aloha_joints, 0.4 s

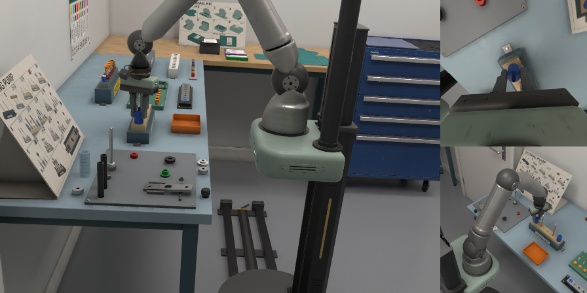R joints 7 26 7 113 -4 41 -66, 505 -3 84, 0 0 -100, 94 -35 0, 27. Torso joints 544. Base. Camera 348 1527 598, -7 -93 -37, -100 4 7
[0.114, 0.449, 0.127, 1.972, -0.076, 0.724, -1.158, 0.25, 0.544, 0.000, 0.000, 0.000]

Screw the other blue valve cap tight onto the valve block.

[0.027, 0.445, 0.023, 1.974, -0.010, 0.720, -0.746, 0.34, 0.544, 0.000, 0.000, 0.000]
